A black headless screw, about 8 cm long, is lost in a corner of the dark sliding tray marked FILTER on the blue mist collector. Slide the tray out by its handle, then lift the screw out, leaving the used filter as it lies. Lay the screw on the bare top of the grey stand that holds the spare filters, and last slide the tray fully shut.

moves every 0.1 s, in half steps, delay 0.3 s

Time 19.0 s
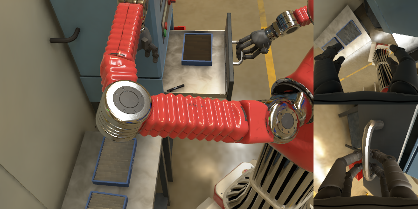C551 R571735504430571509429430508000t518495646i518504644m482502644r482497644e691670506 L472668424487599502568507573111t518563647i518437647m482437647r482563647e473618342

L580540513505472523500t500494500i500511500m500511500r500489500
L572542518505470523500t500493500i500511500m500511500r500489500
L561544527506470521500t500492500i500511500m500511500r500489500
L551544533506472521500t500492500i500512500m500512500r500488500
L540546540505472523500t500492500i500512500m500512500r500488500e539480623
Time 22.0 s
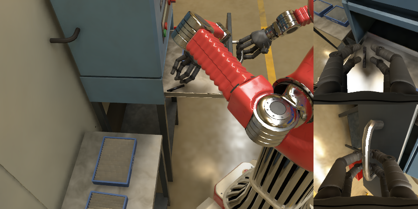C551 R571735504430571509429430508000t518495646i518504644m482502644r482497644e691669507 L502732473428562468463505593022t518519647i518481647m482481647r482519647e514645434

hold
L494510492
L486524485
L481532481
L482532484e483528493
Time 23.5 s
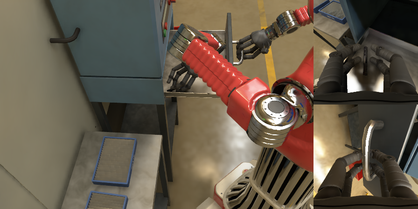C551 R571735504430571509429430508000t518495646i518504644m482502644r482497644e691669507 L497742470428561468463505593022t518519647i518481647m482481647r482518646e510654432

L502502494t500494500i500506500m500506500r500494500
Lt500494500i500506500m500506500
Lt500494500i500506500m500506500r500494500
Lt500495500i500506500m500501500r500499500
Lt500498499i500503498m500505498r500495498
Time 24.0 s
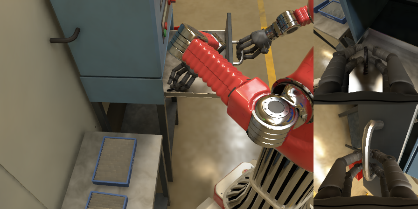C551 R571735504430571509429430508000t518495646i518504644m482502644r482497644e691669507 L497742470428561468463504593005t518510647i518489647m482488647r482514647e510654432

Lt500495496i500509495m500511494r500489495
Lt500498498i500504497m500507497r500493498
Lr500493498
hold
hold
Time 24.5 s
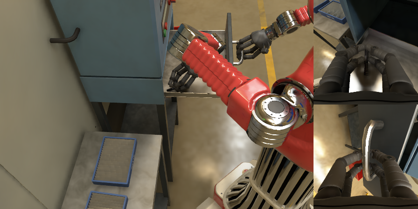C551 R571735504430571509429430508000t518495646i518504644m482502644r482497644e691669507 L497742470428561468463504593000t518506646i518493646m482491647r482514647e510654432

hold
L501486496
L504468495
L509452499
L519448500
L531446501
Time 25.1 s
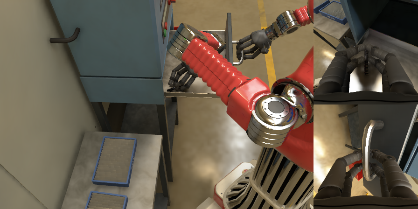C551 R571735504430571509429430508000t518495646i518504644m482502644r482497644e691669507 L497741469428561468463505593000t518506646i518493646m482490647r482514647e510654432

L539448502
L537454501
L527466500
L515482500
hold
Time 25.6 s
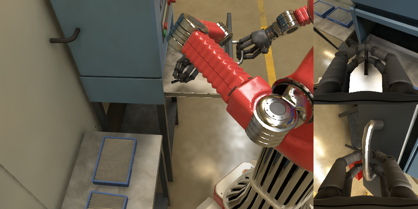C551 R571735504430571509429430508000t518495646i518504644m482502644r482497644e691669507 L504728470428562468463505593000t518506646i518493646m482490647r482514647e510645432

hold
L501496496
hold
hold
L501496477500496500500
L500498452500490500500
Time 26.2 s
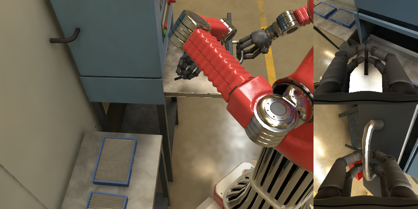C551 R571735504430571509429430508000t518495646i518504644m482502644r482497644e691669507 L506726470428561468463505593000t518506646i518493646m482490647r482514647e511643432

L501498423500484500500
L500498406500482500500
L498500399500480500500
L494502393500478500500
L485506395500478500500
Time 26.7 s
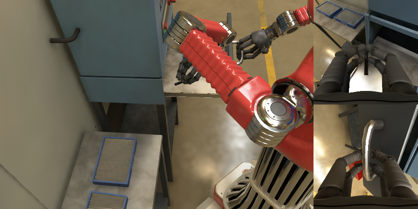C551 R571735504430571509429430508000t518495646i518504644m482502644r482497644e691669507 L506726461430561463457505590000t518506646i518493646m482490647r482514647e507642429

L475510400500478500500
L462516402500478500500e449500448
L452520407498478499500
L442524417498480499500
L434528423500480500500
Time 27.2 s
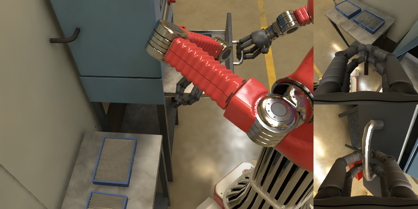C551 R571735504430571509429430508000t518495646i518504644m482502644r482497644e691669507 L503728434438562452441505581000t518506646i518493646m482490647r482514647e493640418

L431530426500482500500
L431530426500482500500
L430530428499482502500e452526418
L430532428500482500500e456536413
L438542437500486500500e466550422
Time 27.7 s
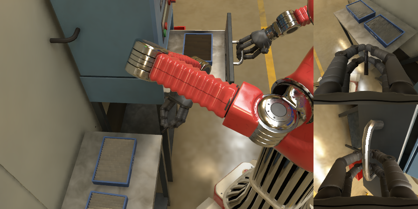C551 R571735504430571509429430508000t518495646i518504644m482502644r482497644e691669507 L487735412448562441428505569000t518506646i518493646m482490647r482514647e479642402

L447552448502490501500e475558431
L460564460499494502500e486568452
L472564475
L487552488e502548492
L494536492e500538485
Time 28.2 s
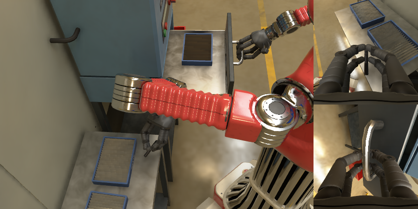C551 R571735504430571509429430508000t518495646i518504644m482502644r482497644e691669507 L470747395457562434418505558000t518506646i518493646m482490647r482514647e470653381

L497522495502500501500
L501514498
L502508501
L503500499
Lr500494498
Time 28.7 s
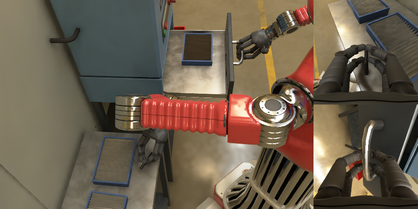C551 R571735504430571509429430508000t518494646i518504644m482502644r482497644e691669507 L466760391458561433418505557000t518506646i518493646m482490647r482514647e469664377

hold
hold
Lt500500499i500501499m500504498r500496498
L503496499t500506500i500495500m500497499r500501499
Lt500512501i500489501m500491500r500506500
L503494499t500512501i500488501m500490500r500507500
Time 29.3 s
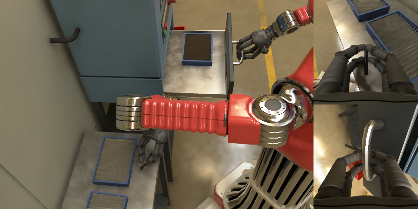C551 R571735504430571509429430508000t518495646i518504644m482502644r482497644e691669507 L466761391457561433418505557000t518506646i518493646m482490647r482513647e470665378

hold
L501494498t500504500m500496500
L501484498m500499500r500501500
L503470499
L504458499
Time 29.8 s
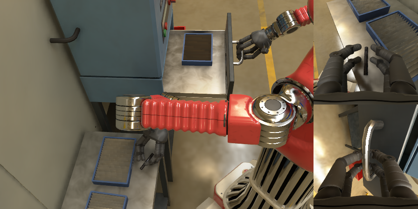C551 R571735504430571509429430508000t518495646i518504644m482502644r482497644e691669507 L466760391457561433418505557022t518519647i518481647m482480647r482520646e470665377

L505448497
L516438497t500504500i500496500m500496500r500503500
L529428494t500507500i500492500m500493500r500507500
L535428494t500510500i500490500m500490500r500510500
L538428493t500511500i500488500m500489500r500512500
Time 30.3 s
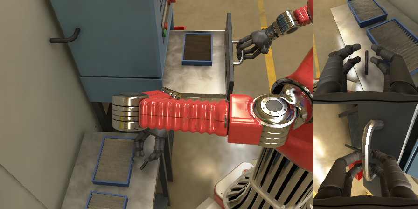C551 R571735504430571509429430508000t518495646i518504644m482502644r482497644e691669507 L466751391457561434418505557024t518520647i518480647m482480647r482520646e468660375

L532440493t500511500i500488500m500488500r500512500
L523458495
L513476498
hold
L503496499
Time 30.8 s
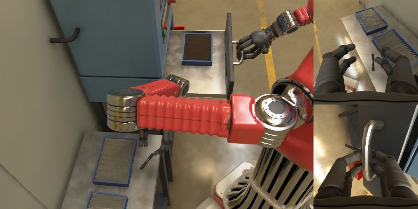C551 R571735504430571509429430508000t518495646i518504644m482502644r482497644e691669507 L475734390457561434418505557054t518535647i518466647m482466647r482534647e467652370

hold
hold
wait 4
R489492501
R472492502
R448492505
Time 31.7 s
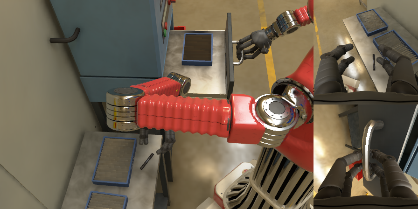C551 R571735504430571509429430508000t518495646i518504644m482502644r482497644e691669507 L476733390458561433418505557059t518537647i518462647m482462647r482537647e467651370

R424490508i500465474
R403488509i500466474
R390486511r500538472
R386486510
R388486511
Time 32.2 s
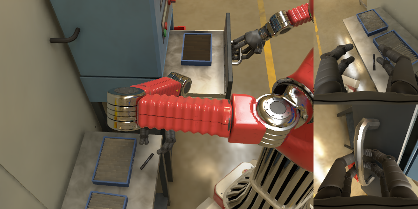C551 R563736505430571509429430508000t518493646i518502644m482502644r482495645e682672510 L476733390457561433418505557059t518537647i518462647m482462647r482537647e467651370

R386486510r500539471e391504514
R388486511e391498508
R388486511e391498501
R392486510e397498495
R405486508e408496492
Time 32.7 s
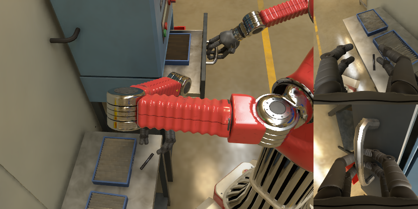C551 R536736509430571509429430508000t518493646i518502644m482503644r482494646e657677515 L476733390457561433418505557059t518537647i518462647m482462647r482537647e467651370

R420486506e423494491 Le501494503
R440486504e442494490 L501498498
R455486503e459494491
R464486501e464492493
R466486500
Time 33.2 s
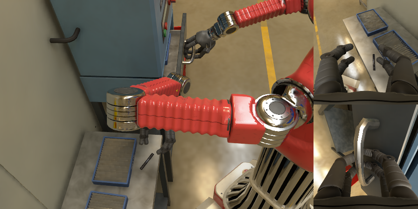C551 R512736512430571509429430508000t518493646i518502644m482503644r482494646e634677513 L476733390457561433418505557059t518537647i518462647m482462647r482537647e467651370

R470486501
R473486500
R479486500
hold
R497486497
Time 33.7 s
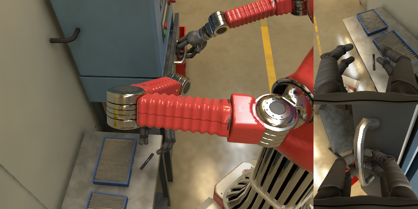C551 R504736512430571509430429508000t518493646i518502644m482503644r482494646e626677511 L476733390457561433418505557059t518537647i518462647m482462647r482537647e467650370

hold
Rt500529481i500467475m500466474r500538472
R499486497t500520488i500477485m500476484r500528482
R503486497t500500497i500501498m500500497r500504496
R509486497t500486500i500518502m500518502r500486500
R514488496t500484500i500521503m500521502r500484501
R518492495t500485501m500522503r500485502
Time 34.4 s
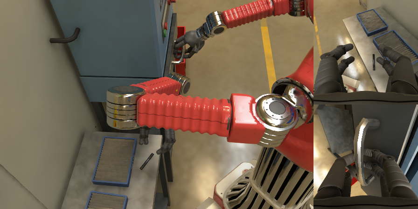C551 R502736513430571509430429508000t518493646i518502644m482503644r482494646e624677511 L476733390457561433418505557059t518537647i518462647m482462647r482537647e467650370

R516496495t500493501i500513502m500518502
R520488496t500499500i500507501m500514501
R531474495t500502500i500502500m500509501
R542460492i500499500m500499500
R549452492t500497500i500503500m500497500r500495500
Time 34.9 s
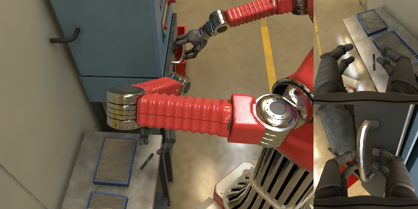C551 R505734512430571509430429508031t518475646i518522646m482524646r482478646e627676512 L476733390457561433418505557059t518537647i518462647m482462647r482537647e467650370

R555444492t500493500i500507500m500500499r500492500
R557440493t500490500i500510500m500505500r500489500
R557442491t500489500i500511500m500509500r500489500e553464512
R553446491i500508500r500492500
R540458494r500495500
